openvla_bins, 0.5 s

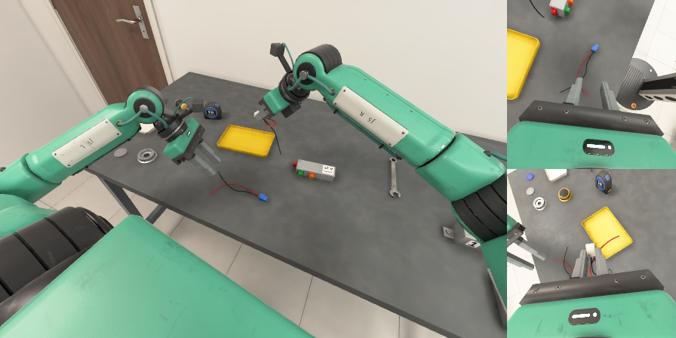R 25 -149 601, -48 23 85, 66 -54 52, 15. L -108 -9 578, 58 62 53, -16 72 -67, 36. Camera 1336, 0 -68 -73

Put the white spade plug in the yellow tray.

99 113 200 136 132 146 16 128 128 128 128 128 127 83
